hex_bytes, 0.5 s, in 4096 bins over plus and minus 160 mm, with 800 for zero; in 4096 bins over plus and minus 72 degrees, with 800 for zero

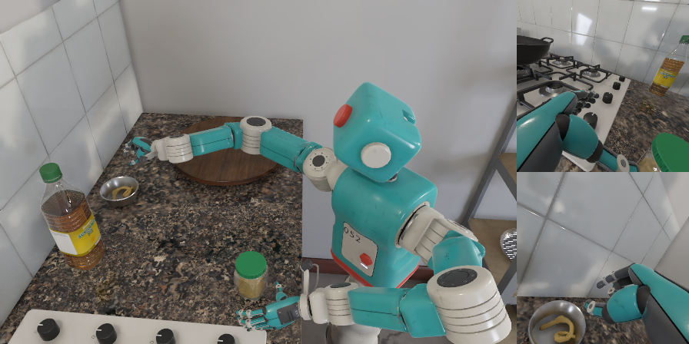R -338 593 813, -68 73 -1, -55 -50 67, 11, tips 10 16 82, 10 46 83, 4 29 48, -6 26 44, -14 25 40. L -6 638 425, -60 44 67, 74 0 67, 63, tips 10 16 77, 14 -78 77, 3 -79 78, -9 -79 75, -18 -76 62. Camera 748, 0 62 78, 100 1 0

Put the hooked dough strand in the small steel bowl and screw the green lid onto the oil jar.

done
